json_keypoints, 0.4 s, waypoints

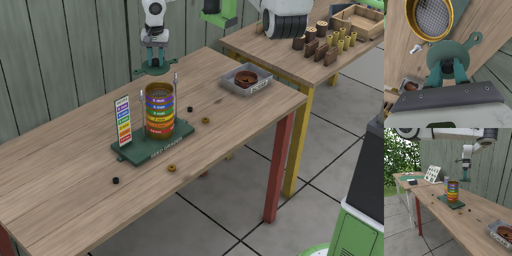R 802 95 272, 0 0 -100, 74 67 0, 29. Base. Camera -408 1129 1201, 55 -56 -62, -71 -71 1
{"arm": {"points": [801.9, 94.7, 392.4, 784.3, 78.4, 272.3, 820.5, 111.3, 272.5]}, "base": [0.0, 0.0, 0.000]}

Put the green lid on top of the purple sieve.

{"arm": {"points": [736.5, 147.1, 421.7, 724.7, 132.9, 301.7, 747.7, 162.3, 301.7]}, "base": [0.2, -0.2, 0.000]}
